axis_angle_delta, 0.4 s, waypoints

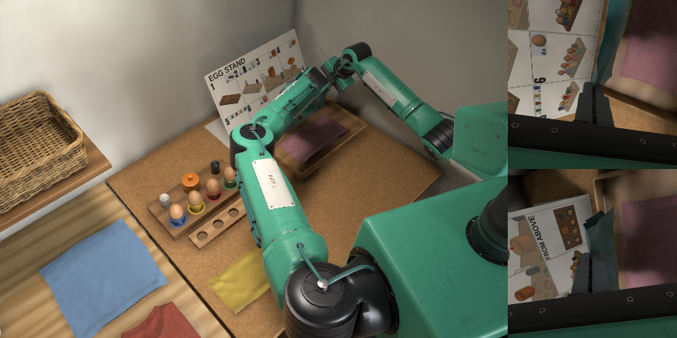R 864 -186 161, 42 19 -89, -82 -34 -46, 2. L 795 -12 154, 40 19 -89, -83 -33 -45, 2. Base. Camera -76 412 1070, 58 -21 -79, -33 -94 1

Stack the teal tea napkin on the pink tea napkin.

right position: -8.0 -3.5 -8.4; rotation: -0.57 0.82 -0.04 1.8; gripper: 0.0
left position: -8.0 -3.4 -8.3; rotation: -0.38 0.93 0.01 1.9; gripper: 0.0
base: 0.0 0.0 0.0
